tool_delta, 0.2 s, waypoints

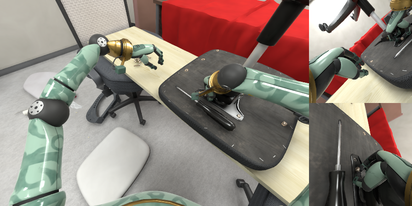R 200 354 320, 23 97 1, 3 -2 100, 0, tips 15 31 90, 16 46 91, 6 37 54. L 6 284 410, 45 88 16, -76 47 -44, 13, tips 14 -33 105, 17 -60 106, 4 -58 106. Camera 416, 0 78 63, 100 0 0

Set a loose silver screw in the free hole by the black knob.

R503502498500500500500t500502499i500498499m500500500 L500500500500500500501t500500500i500501500m500500500
